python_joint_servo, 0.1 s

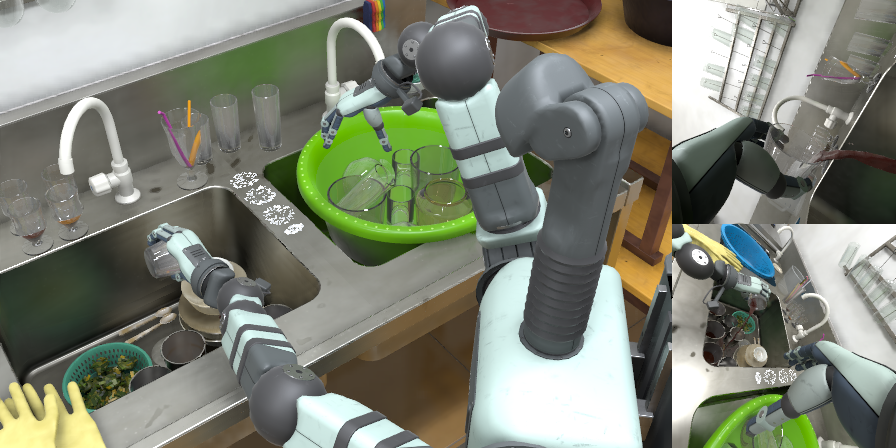R joints 158 -2 -84 116 -71 -26 -26, 342 -446 527, 0 0 -100, 100 0 0, 81, tips 13 -10 103, 18 89 104, 3 90 105, -11 90 102. L joints 91 -23 58 47 -5 36 -75, 632 -285 382, 72 -31 -61, -40 53 -75, 51, tips 13 -7 104, 17 -71 105, 3 -70 105, -11 -70 102. Torso joints 630. Camera 161 598 1257, 16 -75 -65, -98 -18 -3
right.servo_j([2.758, -0.041, -1.467, 2.025, -1.247, -0.447, -0.459])
right.gripper.move(0.081)
right.move_thumb(0.013, -0.010, 0.103)
right.move_index(0.018, 0.089, 0.104)
right.move_middle(0.003, 0.090, 0.105)
right.move_ring(-0.011, 0.090, 0.102)
left.servo_j([1.586, -0.401, 1.005, 0.828, -0.083, 0.627, -1.315])
left.gripper.move(0.051)
left.move_thumb(0.013, -0.007, 0.104)
left.move_index(0.017, -0.071, 0.105)
left.move_middle(0.003, -0.070, 0.105)
left.move_ring(-0.011, -0.070, 0.102)
torso.move(0.630)

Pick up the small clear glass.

right.servo_j([2.759, -0.042, -1.468, 2.024, -1.249, -0.449, -0.457])
left.servo_j([1.538, -0.398, 1.069, 0.831, -0.157, 0.650, -1.599])
left.gripper.move(0.036)
left.move_thumb(0.014, -0.031, 0.101)
left.move_index(0.017, -0.058, 0.104)
left.move_middle(0.004, -0.062, 0.104)
left.move_ring(-0.010, -0.067, 0.102)
